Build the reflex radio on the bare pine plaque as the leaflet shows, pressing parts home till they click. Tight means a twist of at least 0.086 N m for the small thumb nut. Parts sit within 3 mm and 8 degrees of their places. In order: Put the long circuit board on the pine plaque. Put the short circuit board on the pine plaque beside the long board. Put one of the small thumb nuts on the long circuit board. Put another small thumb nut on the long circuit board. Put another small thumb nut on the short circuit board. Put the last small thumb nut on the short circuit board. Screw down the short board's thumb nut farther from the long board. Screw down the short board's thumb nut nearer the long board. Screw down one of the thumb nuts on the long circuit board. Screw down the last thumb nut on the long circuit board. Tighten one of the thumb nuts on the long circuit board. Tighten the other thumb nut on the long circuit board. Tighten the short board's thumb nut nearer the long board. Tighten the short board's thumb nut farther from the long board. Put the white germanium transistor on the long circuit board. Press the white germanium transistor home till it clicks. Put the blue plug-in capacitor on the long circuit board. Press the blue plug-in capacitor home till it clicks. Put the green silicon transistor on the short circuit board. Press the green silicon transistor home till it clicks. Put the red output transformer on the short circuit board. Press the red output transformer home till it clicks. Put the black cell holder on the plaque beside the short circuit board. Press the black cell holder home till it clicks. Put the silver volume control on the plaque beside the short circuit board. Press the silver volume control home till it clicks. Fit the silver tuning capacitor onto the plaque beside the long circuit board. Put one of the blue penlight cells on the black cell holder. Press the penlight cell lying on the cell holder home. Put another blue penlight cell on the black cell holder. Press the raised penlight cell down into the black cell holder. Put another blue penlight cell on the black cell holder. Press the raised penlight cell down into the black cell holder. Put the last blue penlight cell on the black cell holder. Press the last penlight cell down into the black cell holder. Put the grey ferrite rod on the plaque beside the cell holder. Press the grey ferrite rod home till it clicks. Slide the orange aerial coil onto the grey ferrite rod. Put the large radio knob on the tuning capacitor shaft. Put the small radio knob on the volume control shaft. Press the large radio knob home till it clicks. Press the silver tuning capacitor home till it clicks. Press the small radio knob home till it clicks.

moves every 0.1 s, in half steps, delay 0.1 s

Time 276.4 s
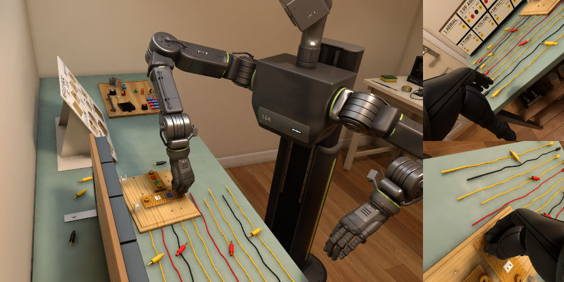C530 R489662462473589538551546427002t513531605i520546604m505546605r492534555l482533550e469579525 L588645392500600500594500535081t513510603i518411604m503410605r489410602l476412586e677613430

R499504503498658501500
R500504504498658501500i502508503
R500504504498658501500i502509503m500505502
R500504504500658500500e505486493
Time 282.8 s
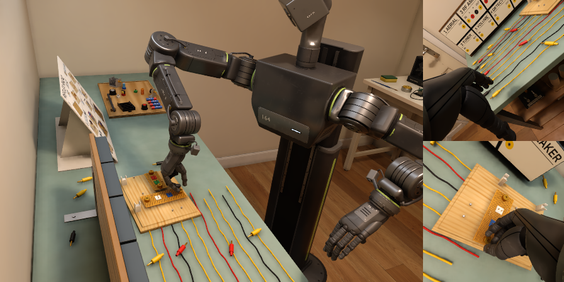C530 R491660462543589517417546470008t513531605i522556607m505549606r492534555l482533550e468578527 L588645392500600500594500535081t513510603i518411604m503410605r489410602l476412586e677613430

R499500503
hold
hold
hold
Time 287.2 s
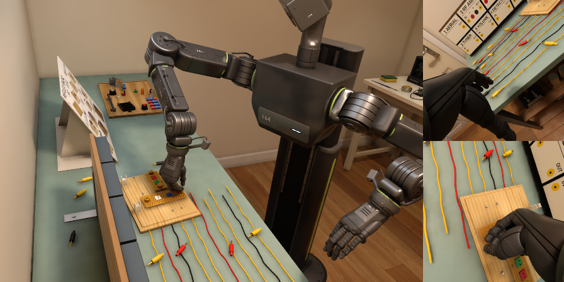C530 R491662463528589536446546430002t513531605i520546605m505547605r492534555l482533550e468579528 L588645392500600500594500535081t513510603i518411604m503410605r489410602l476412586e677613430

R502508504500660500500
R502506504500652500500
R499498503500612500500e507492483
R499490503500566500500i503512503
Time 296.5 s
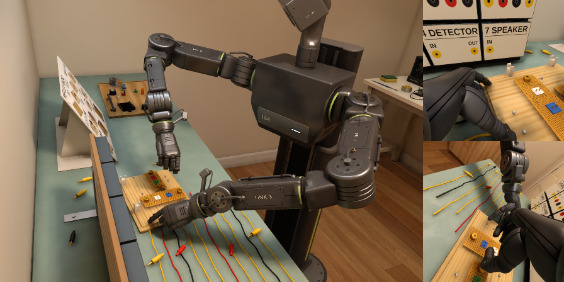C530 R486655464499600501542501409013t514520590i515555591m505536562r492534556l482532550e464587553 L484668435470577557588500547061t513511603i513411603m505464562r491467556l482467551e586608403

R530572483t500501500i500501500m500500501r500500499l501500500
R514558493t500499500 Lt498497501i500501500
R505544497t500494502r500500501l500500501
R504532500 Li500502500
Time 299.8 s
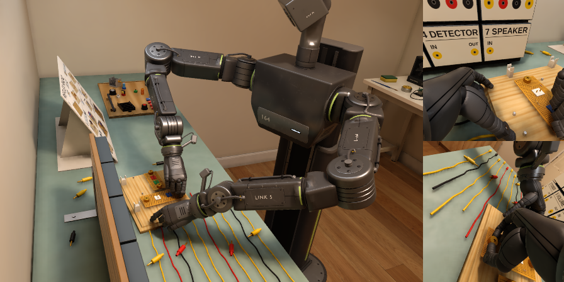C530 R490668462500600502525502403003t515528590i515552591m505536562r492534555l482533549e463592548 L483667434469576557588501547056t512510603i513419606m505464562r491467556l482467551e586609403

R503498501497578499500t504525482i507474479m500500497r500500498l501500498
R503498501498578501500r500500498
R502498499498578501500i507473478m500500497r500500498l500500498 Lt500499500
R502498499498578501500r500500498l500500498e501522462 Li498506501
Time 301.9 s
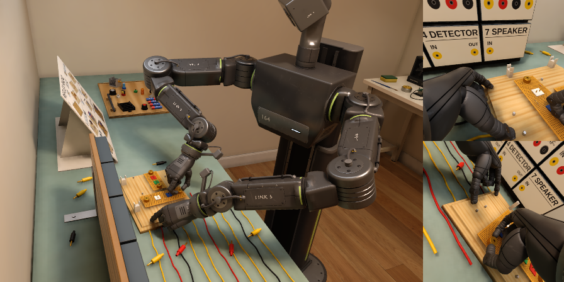C530 R490668462500600500430500428007t514526590i514555592m505537553r492534548l482534543e464601538 L484667435469576557588501547053t513507603i513419606m505464562r491467556l482467551e586609403

Rm500500501r500500501l501500501
Rm500499505l500500502
Ri500500499m500500505r499500504l500499502
R501500502500490500500m500500505l500499505
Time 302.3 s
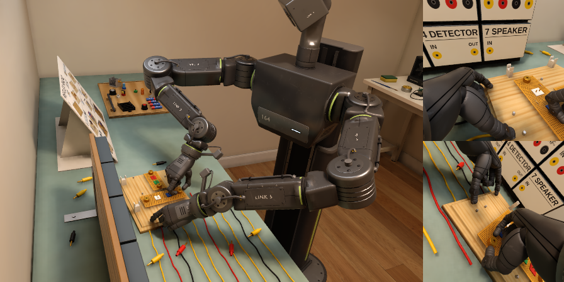C530 R490668462500600500430500428011t514523590i515557592m505537555r492534549l482534545e464601538 L484667435469576557588501547054t513507603i513418605m505464562r491467556l482467551e586608403

R500500500500474500500m500500505 Li498502500
R500500500500454500500r500500502 Li498503501
R500498500500434500500m500500503r500500502
R500498500500420500500l501500501e496476546 Li499504501
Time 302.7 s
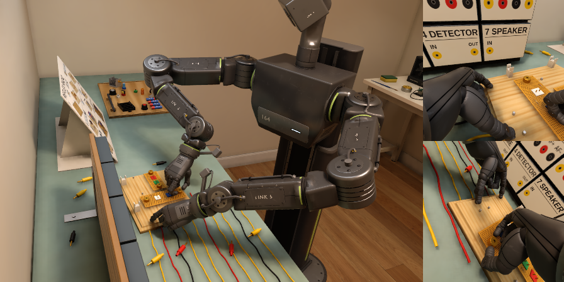C530 R490668462500600500446501416011t514523590i515557591m505537561r492534553l482533549e463600542 L484667435469576557588501547053t513507603i513418606m505464562r491467556l482467551e586608403

R500498500500412500500m500500501r500500502 Lt498500499
R500498500500410500500
R502496499500408500500
R502496499499410498500r500500501e502462504 Lt500499500i498503500
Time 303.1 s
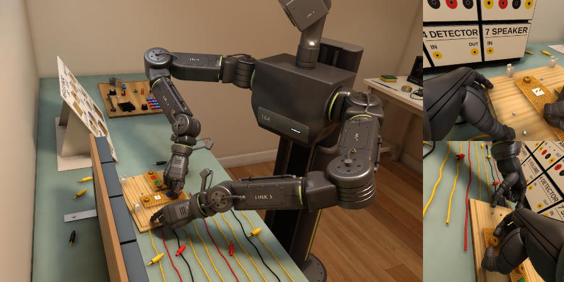C530 R490668462500600502491502400011t514523590i515557591m505537562r492534555l483533550e463595548 L484667434469576557588501547054t513507602i513418606m505464562r491467556l482467551e586609403

R499494498497412499500e502476499
R498494496497422499500
R498494496497434499500
R501496497497452499500
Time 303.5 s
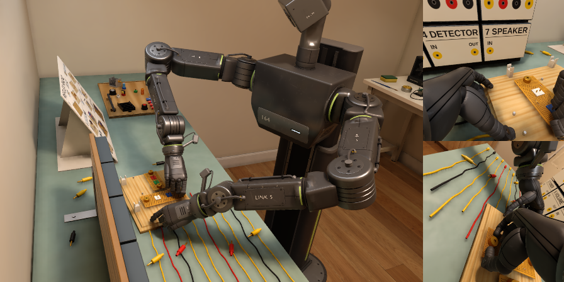C530 R490668462500600501531501405011t514523590i515557591m505537562r492534555l483533550e463592548 L484667434469576557588501547054t514507602i513418605m505464562r491467556l482467551e586609403

R502498499497470499500 Lt501500500
Li498504501
hold
Lt499503501i498504501
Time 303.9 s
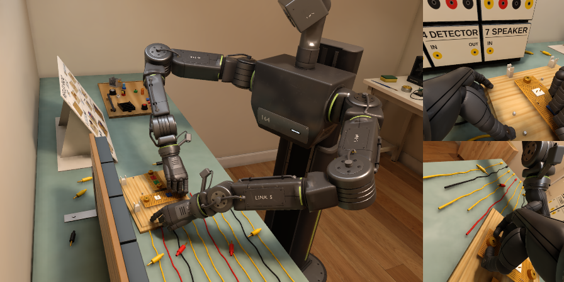C530 R490667461500600500546500411011t514523590i515557591m505537562r492534555l483533550e463593547 L484667434469577556588501547053t514507602i513419606m505464562r491467556l482467551e586609403

hold
hold
Lt499501500i498503500
Li498502500
hold
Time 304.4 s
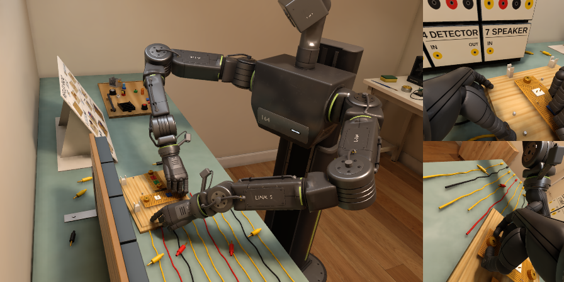C530 R490667462500600500546500411011t514523590i515557591m505537562r492534555l483533550e463593547 L483667434469576556588501547057t513511603i513419606m505464562r491467556l482467551e586609403

Rt500505500i500495500 Li498501500
R502502499
R504504498502500499500
Ri500495500
R503502501502512499500t501502498i501495498 Li498501499
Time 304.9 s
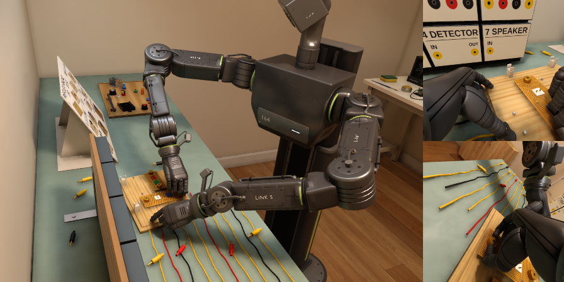C530 R490668461500600500546500411006t514526590i515553592m505537562r492534555l483533550e463593547 L484667434469576556588501547057t513511603i513418606m505464562r491467556l482467551e586609403

R501502502501534502500t502512493i503487492m500500498r500500498l500500498e500498504 Li498500499
R501502502501556502500t503521487i505480485m500500497
R502500504500568500500t504524484i505478482r500500497
R504500503498574501500t504525483i503476481m500500497l500500498 Li497501500
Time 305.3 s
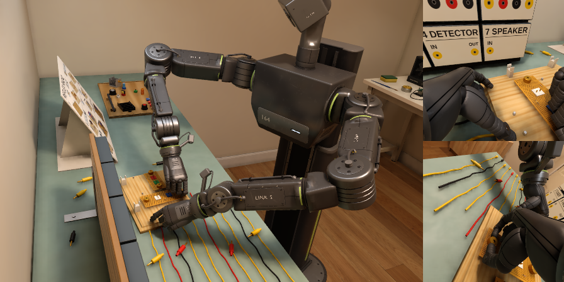C530 R490668461500600502530502404004t514528589i517551591m505537560r492534554l482533548e463593548 L484667434469576557588501547057t513511603i513418605m505464562r491467556l482467551e586609403

R501500502498578501500m500500497r500500498 Li498502501
R500500500498578501500r500500498l501500498 Li498503501
R500500500497580499500i505476480m500500497r500500498l501501498 Li498504501
R500500500498580501500
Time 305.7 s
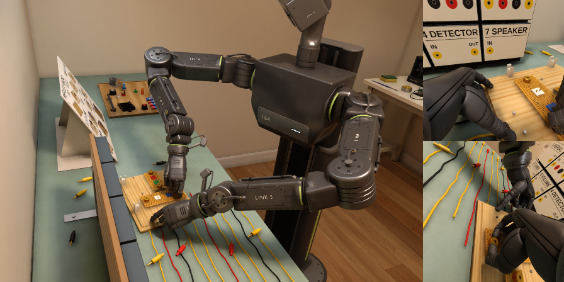C530 R490668462500600502495502400003t512528590i516552592m505537557r492534552l482533547e463597549 L484667435469576557588501547057t513511603i513418606m505464562r491467556l482467551e586609403

R500500500498580501500m500500498r500500498l500500498e499524467 Li497503500
R498500501498578501500m500500498r500500498l500500498
R501500502498578501500e502506445
R499500503498566501500
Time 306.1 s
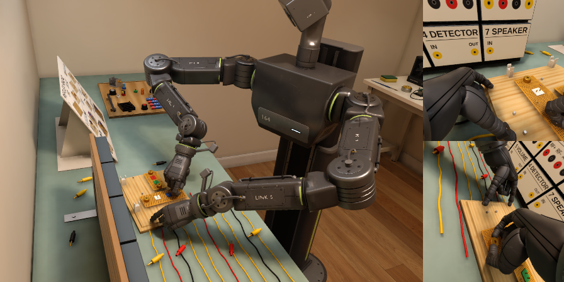C530 R490668462501600501454501411003t511529590i516552592m505537555r492533549l482533544e463602545 L484667435469576557588501547057t513511603i513418606m505464562r491467556l482467551e586609403

Rt508524482m500501499r500501499l500501499
R499500503501522502500
hold
hold
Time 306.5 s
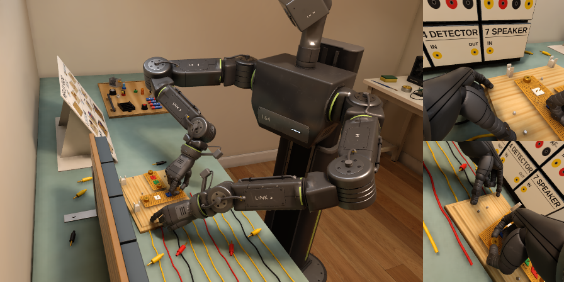C530 R490668462501600500431500428003t510529590i516552592m505538553r492534548l482534543e464602538 L484667435469576557588501547057t513511603i513418606m505464562r491467556l482467551e586609403

Rt510524482i505476480r499501499l500501500
hold
hold
hold
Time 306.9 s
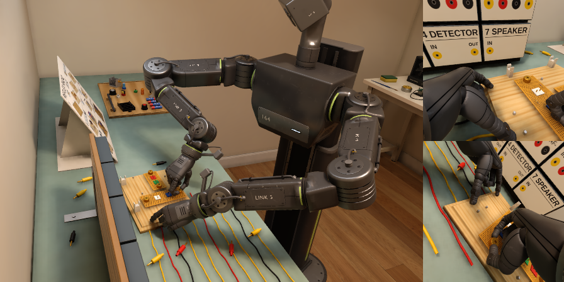C530 R490668462500600500430500428003t510529590i516552592m505538553r491535547l482535543e464602538 L484667435469576557588501547057t513511603i513418606m505464562r491467556l482467551e586609403

Li497504500
Rt508520489i503480486r500501500
Rt503507496i501492496
Rt500499500i500501500r500499500
Rt500498500r500499500
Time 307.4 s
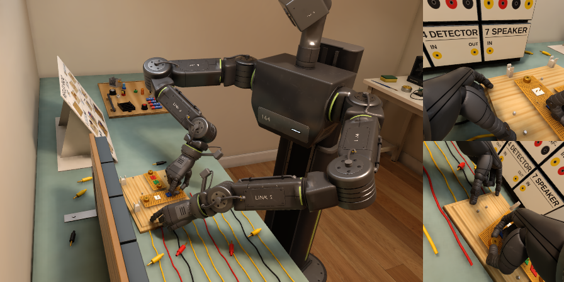C530 R490668462500600500430500428004t510528590i517552592m505538553r491536547l482535543e464602538 L484667435469576557588501547057t513511603i513418605m505464562r491467556l482467551e586609403

Rt500498500i500502500 Li497505501
Rt500497500i500503500
Rt500496500i500505500 Li497506501
Rt500496500i499503500m500500501r500500501l500500501
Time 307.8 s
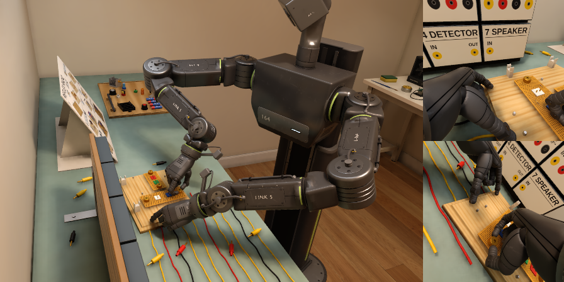C530 R490668462500600500430501428009t510525590i516555592m505538553r491535547l482535543e464602538 L483667435469576557588501547057t513511603i513419606m505464562r491467556l482467551e586609403

R502496499t502497501m500499504r500499503l500498502e497488499
R500482500500496500500t503499501i499500500m500498506l501497503e499474498 Li497505500
R496468497498490501500m500499506r500499505l500499503e497464508
R490470494496470502500t502500500i499500500m500500505r500500504l500500502 Li497504500
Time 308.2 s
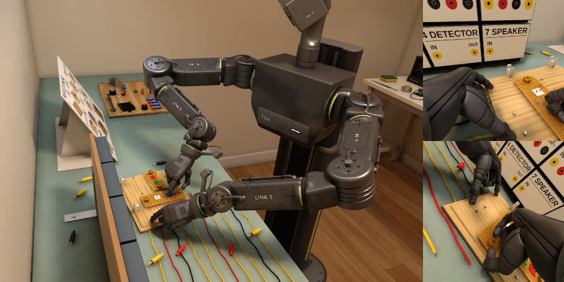C530 R490667462500600500431501428011t512522591i515557592m505536558r492534550l482533545e464601538 L483667435469576557588501547057t513511603i513419606m505464562r491467556l482467551e586609403

R479478488493448504500l500500502
R471490485492426506500t501500500m500500502r500501503
R464494482491414509500r500500502l500500501e499480556 Li498505501e498498501
R462498481490408512500m500500501l500500501e502472539
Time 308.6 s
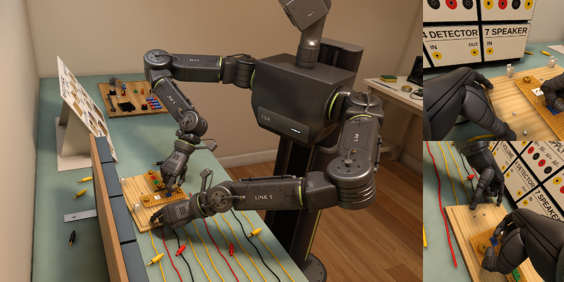C530 R486664459498600497459497409011t514522591i514557592m505536562r492534555l482533548e463596546 L483667435469576557588501547057t513511603i513419606m505464562r491467556l482467551e586609403

R463498480490408512500l500500501
R464498482491412513500l500500501
R464496482491416513500l501500501e505452487
R464496482491422513500e504468480
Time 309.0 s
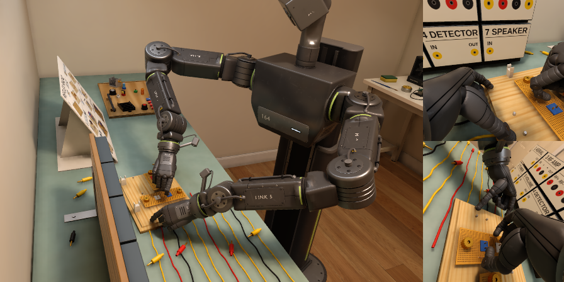C530 R480664457495600492508492401012t514522591i514557592m505536562r492534555l482533549e464589548 L483667435469576557588501547057t513511603i513419606m505464562r491467556l482467551e586609403

R463494480492428515500l501500501e499510489 Li498504500
R465494479492430515500e496542493
R468496480495424516500
R468496480495416518500
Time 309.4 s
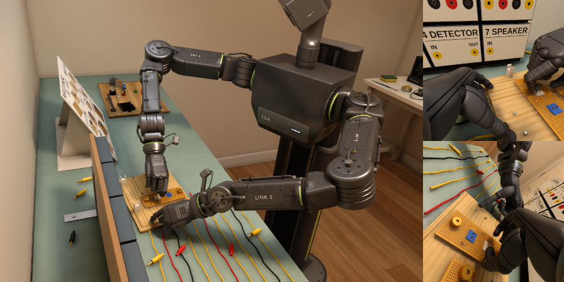C530 R475664454492599487541491409012t514522591i514557592m505536562r492534555l482533550e463590547 L483667434469576556588501547057t513511603i513419606m505464562r491467556l482467551e586609403

R468496480494410519500
R468498480494410521500
R474502484495424518500
R480508487496440515500e506520448
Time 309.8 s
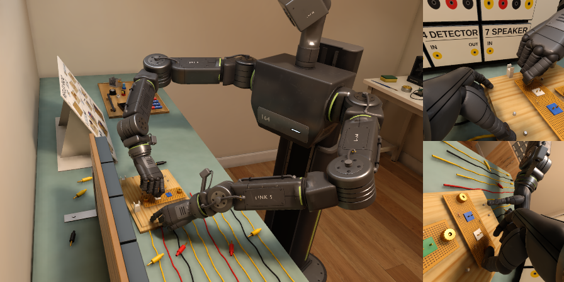C530 R469663450489597480578496438012t514522591i514557592m505536562r492534555l482533550e463600543 L483667434469576556588501547057t513511603i513419606m505464562r491467556l482467551e586609403

R489518492498462510500 Li498505501
R494524496
R497522499
hold
